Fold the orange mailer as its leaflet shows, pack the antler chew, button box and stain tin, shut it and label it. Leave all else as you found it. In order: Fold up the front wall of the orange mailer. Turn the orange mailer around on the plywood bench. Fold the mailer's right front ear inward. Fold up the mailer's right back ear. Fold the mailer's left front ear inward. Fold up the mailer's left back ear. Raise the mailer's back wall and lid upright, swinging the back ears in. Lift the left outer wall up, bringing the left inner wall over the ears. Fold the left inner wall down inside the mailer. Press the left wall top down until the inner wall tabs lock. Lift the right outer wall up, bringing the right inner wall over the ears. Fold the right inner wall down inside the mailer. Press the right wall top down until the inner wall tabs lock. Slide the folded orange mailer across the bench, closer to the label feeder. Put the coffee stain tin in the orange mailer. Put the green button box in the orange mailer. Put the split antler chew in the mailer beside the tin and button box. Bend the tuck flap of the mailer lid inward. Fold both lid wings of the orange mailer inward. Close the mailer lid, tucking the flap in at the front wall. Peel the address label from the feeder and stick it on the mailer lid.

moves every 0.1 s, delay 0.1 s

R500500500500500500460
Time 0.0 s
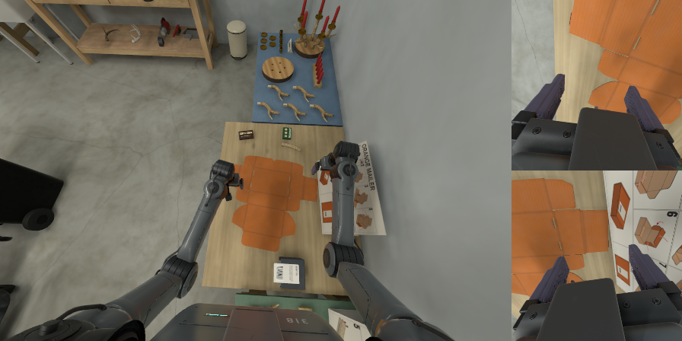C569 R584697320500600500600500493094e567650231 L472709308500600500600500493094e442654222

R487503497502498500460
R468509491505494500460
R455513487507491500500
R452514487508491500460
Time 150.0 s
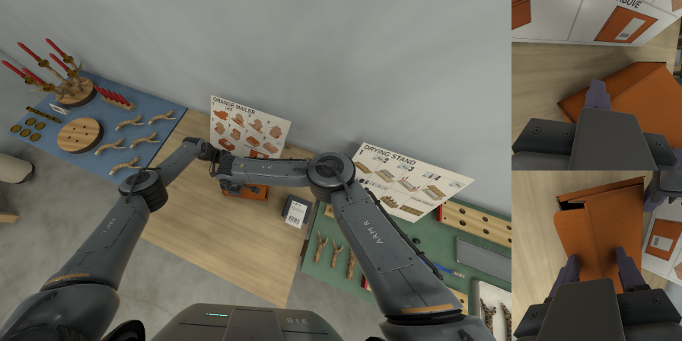C569 R483701308503597523515477596057e544598280 L479719342563577504567448448000e426619279

R502505510
R502505507502500500500
R501508503507500499500
R501511499512500498500
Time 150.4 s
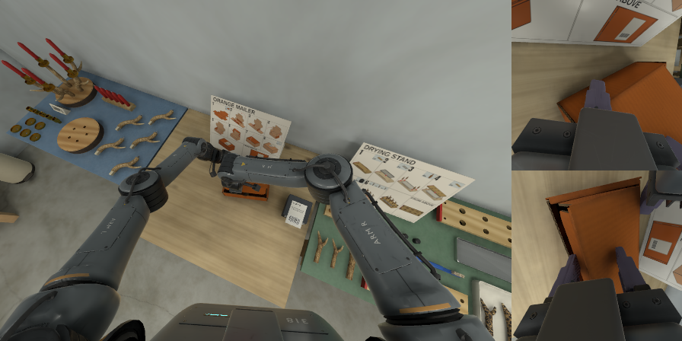C569 R483703310504596526515473595057e543599279 L479719342563577504567447448000e426619279

R500513497514500498500
R500512497513500498500e495515493
R500508498508500499500e497513494
hold
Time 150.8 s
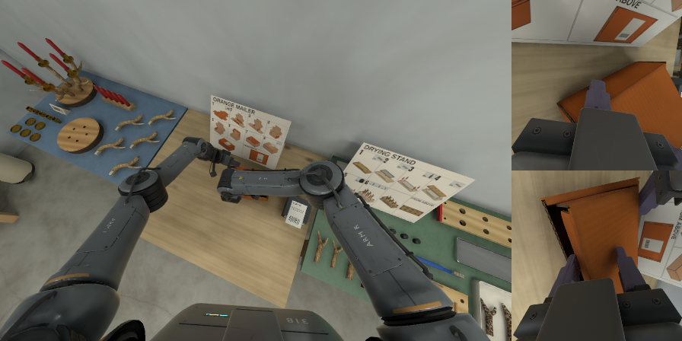C569 R483708309506590542514457589057e542604277 L479719342563577504567447448000e426619279

hold
hold
R500501499492501501500
R500502498484501502500
R500504497482500503500
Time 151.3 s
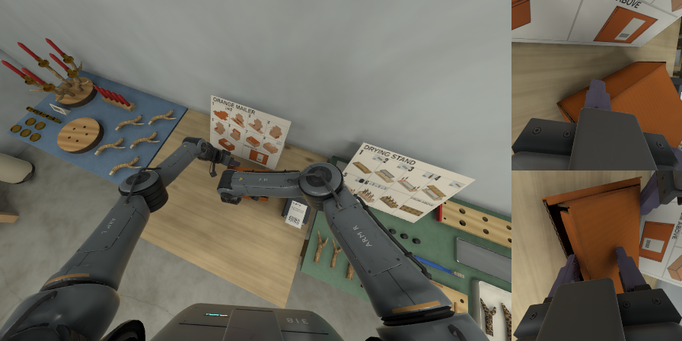C569 R483708309506593536515464592057e542604277 L479719342563577504567447448000e426619279

R500506496481500503500
R500509496482500503500
R500510497485500502500
R500511498488500502500
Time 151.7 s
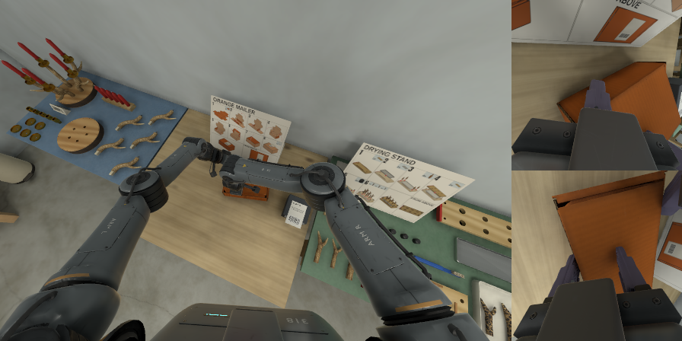C569 R483710307502599511515489598058e541605276 L479719342563577504567448448000e426619279

R500511499491500502500
R500508500495501501500
R500505500
hold
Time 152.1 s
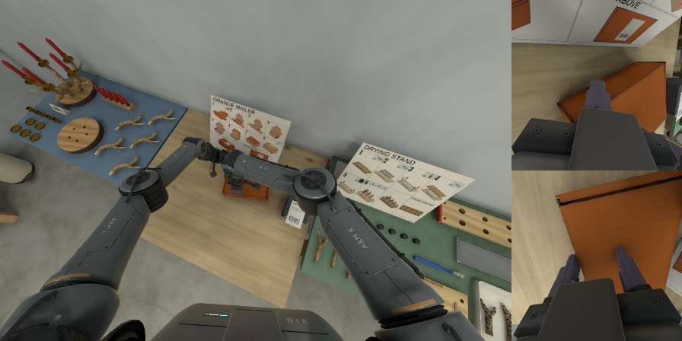C569 R483714306501600501515499599058e537607275 L479719342563577504567447448000e426619279

R501502501
hold
hold
R500501500
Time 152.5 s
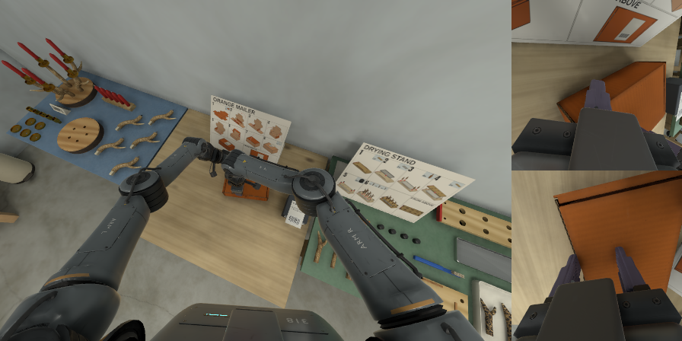C569 R483714307500600500516500599056e537607274 L479719342563577504567447448000e426619279

hold
Le497498501
Le495497501
R504491501500500501460 L500490499500499499534
R510474502501500502460 L501469499500497499500
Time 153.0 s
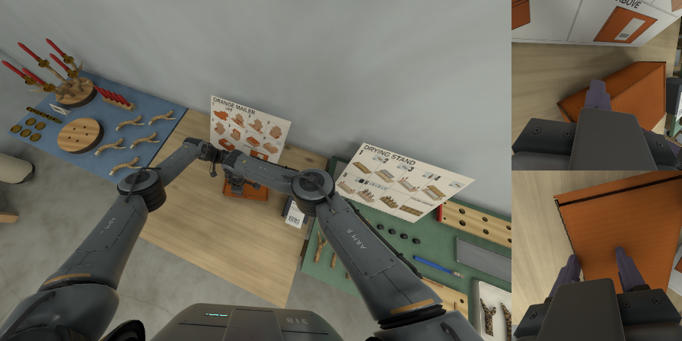C569 R483713307500600501516499599056e539606275 L479718341564577504567447448000e422618279

R520469504502500503460 L505458495500492499500
R532480506503499505460e555486514 L511463486500488498500
R541491505503499507463 L518476472500485497500e458515466
R546493505504500508500 L525487464501482495500e467521461
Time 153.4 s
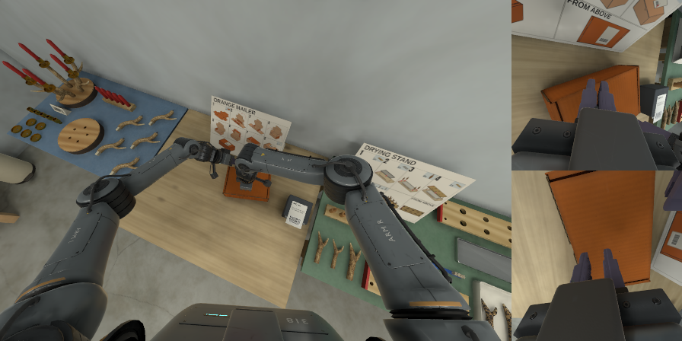C569 R496703309493600505515496599013e562600281 L484703335564576515574445460022e400619269

R546492506505500508500 L527495461501480494500
R545493507505499508500 L528497459500481493500
R546493507505500508500 L528497459500481493500
R547492507505500507500 L527497460501481492500
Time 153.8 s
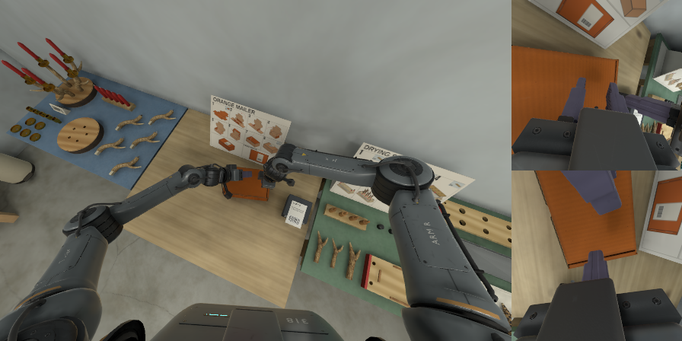C569 R517700312481597513516490598000e591597276 L495701317563570534577439483034e392628252

R539494506504499506500e543490483 L528497459501482491500
R519497503e521494491 L527498459501483491500
R504499501500500501500e506499497 L526498460501483491500
L525497460501483490500
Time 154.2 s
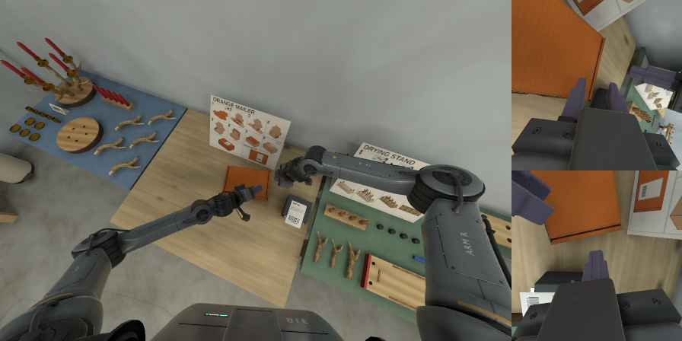C569 R527698313475595517516487598000e602595271 L507699299560561552570429503034e395639236

L526497459501483489500e523524463
L527497459502483489500e529523463
L526496460502484488500
L525496460502484488500
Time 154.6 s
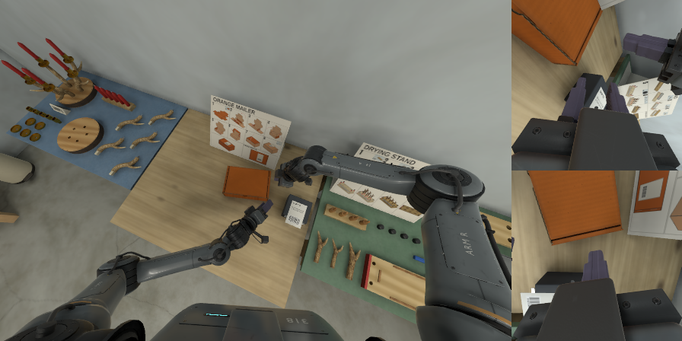C569 R527698313475596516516487598000e602595271 L518698280555550567554418518034e406649219

L525497460503484488500
L526496459503485487500
L526496459503485486500
L526498459504485485500e548502461
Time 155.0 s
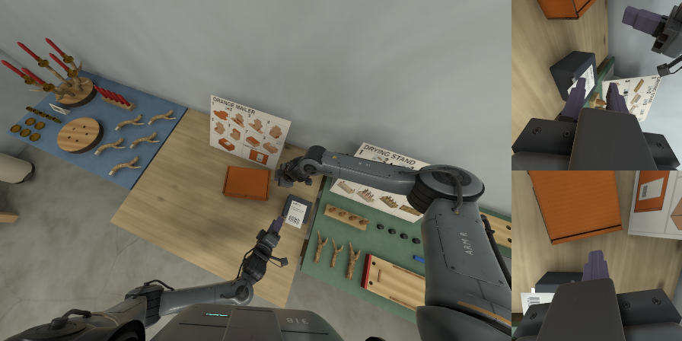C569 R527698313475596516516487598000e602595271 L529697262546538580532408525034e425654199

L526504464504487486500e550498468
L525518478503490489500e550495478
L521532495502493492500e548495491
L515540511e542496504
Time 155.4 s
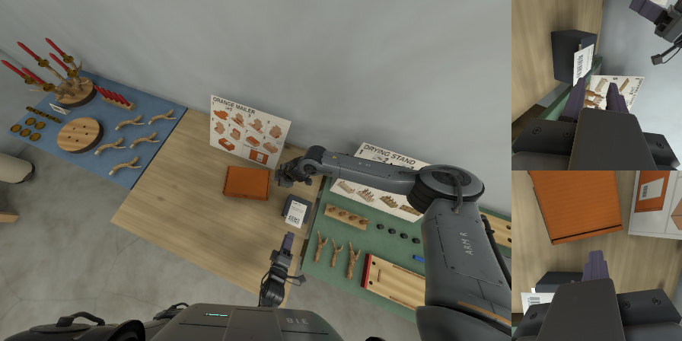C569 R527698313475596516516487598000e602595271 L540704252539526589511403524034e447652189

L508537516e531497511
R499500501 L502522510
L500507502
hold
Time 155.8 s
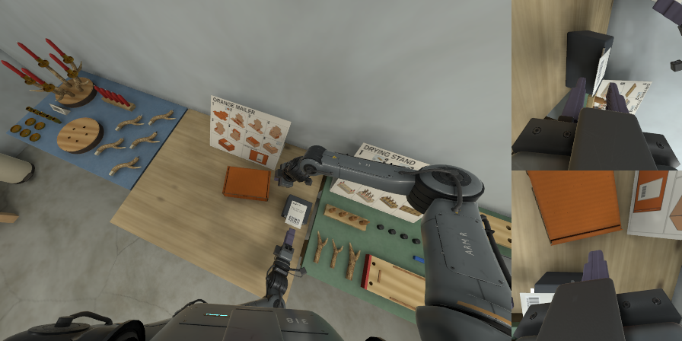C569 R527698313475596516516487598000e602595271 L542714256538526589510403524034e456652192

hold
hold
Le500501506
hold
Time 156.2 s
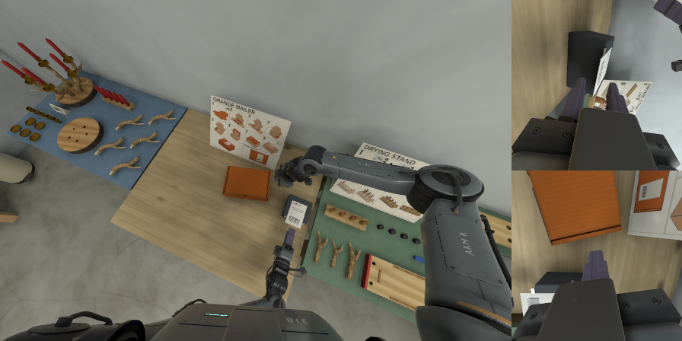C569 R527698313475596516516487598000e602595271 L542714256538526589510403524034e456652193

L501501503499500500500e500502510
L503501508496500502500e498503512
L506501514493500503500e497503511
L507501514494500502500
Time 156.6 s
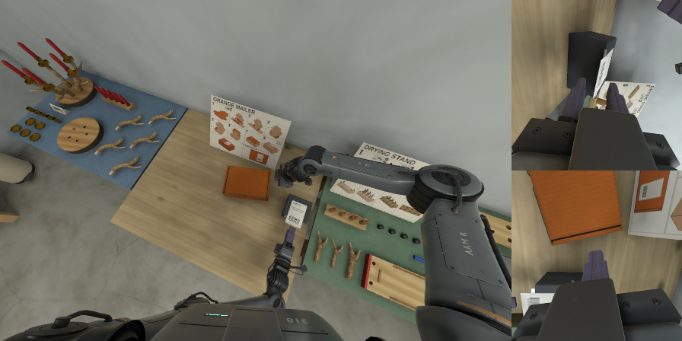C569 R527698313475596516516487598000e602595271 L544714259538532587513405529034e455653197

L505500512
L505499511499500501500
L504499511e504500510
Le502500508
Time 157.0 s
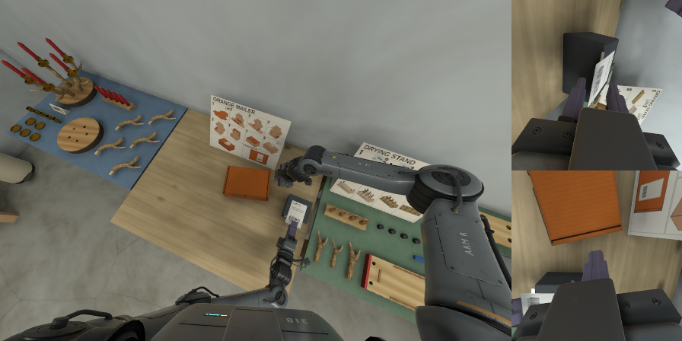C569 R527698313475596516516487598000e602595271 L546714264537535586514406532034e457653200

hold
L500501499
L500500500500500500466
hold
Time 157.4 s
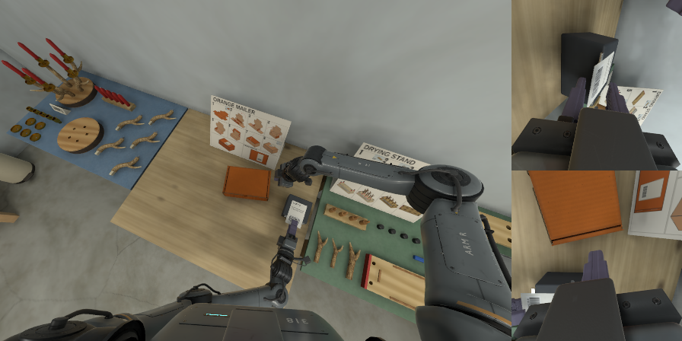C569 R527698313475596516516487598000e602595271 L546714265537535586514406532034e457653201

L500500500
hold
hold
hold
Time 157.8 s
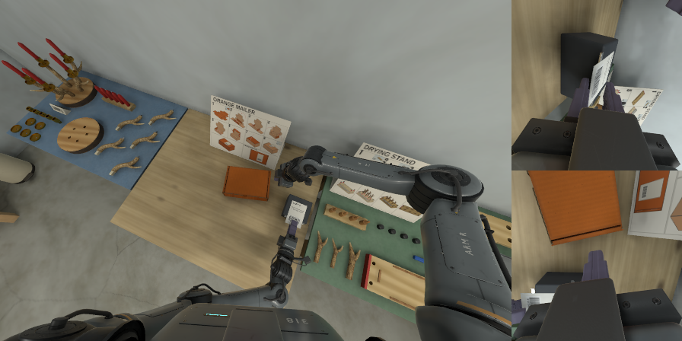C569 R527698313475596516516487598000e602595271 L546714265537535586514406532010e457653201

hold
hold
hold
hold
L497499493
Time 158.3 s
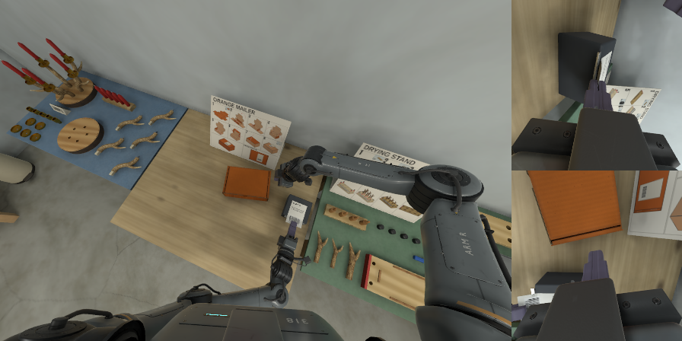C569 R527698313475596516516487598000e602595271 L546713265537534587513406531000e457653201

L494495486
L492491480
L492487481
L493482483
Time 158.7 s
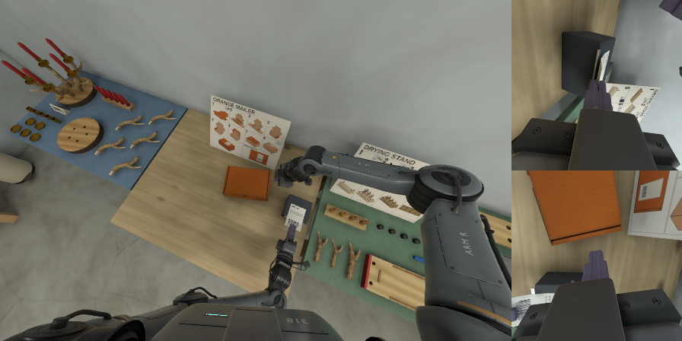C569 R527698313475596516516487598000e602595271 L544710259537535586514406532000e451654197

L492478481e484502492
L490473477500499500500e484501490
L488470480500498500500
L482475497501497500500e483498487
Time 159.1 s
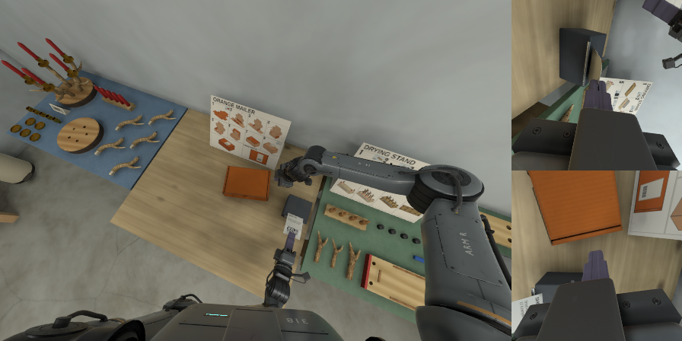C569 R527698313475596516516487598000e602595271 L540699250536535586514406532000e444654192

L475483518502495499500e481500494
L471493533502495499500e481502507
L471500540503495500500e482503516
L471502542502495500500e484503519
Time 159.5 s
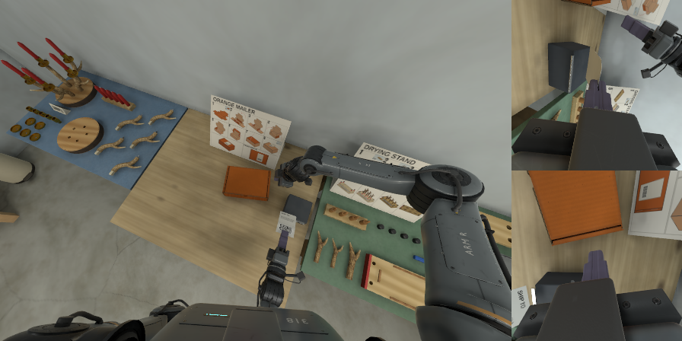C569 R527698313475596516516487598000e602595271 L529694259531533589511406531000e435654194

L472502541502495499500
L472503541502496499500
L472503541501496500500
L471502542502495500500e486500520
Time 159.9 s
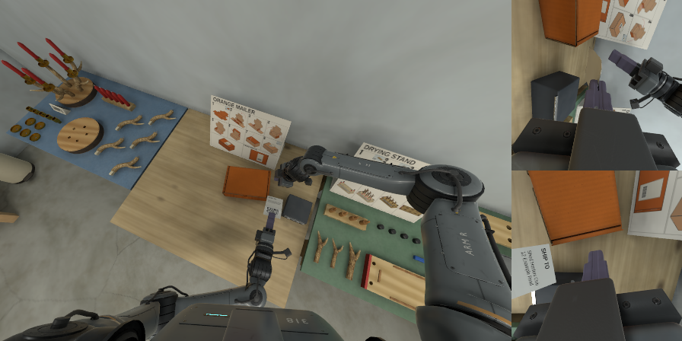C569 R527698313475596516516487598000e602595271 L516695277525530592508405529000e428655202

L471503541502495500500e487499521
L472503541502496500500
R499499503 L472502541502496499500
R494495518 L471503541501495499500
